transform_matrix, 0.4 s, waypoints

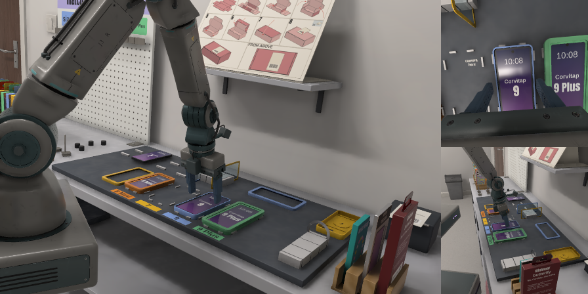R 492 97 818, 19 9 -98, 41 -91 0, 77. Base. Camera 16 -801 1223, 48 84 -26, 88 -47 9
matrix: 0.891 0.411 0.191 0.492 0.402 -0.912 0.086 0.097 0.209 0.000 -0.978 0.818; gripper: 0.077
base: 0.000 0.000 0.000

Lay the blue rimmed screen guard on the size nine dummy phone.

matrix: 0.886 0.411 0.214 0.513 0.399 -0.912 0.096 0.165 0.235 0.000 -0.972 0.862; gripper: 0.047
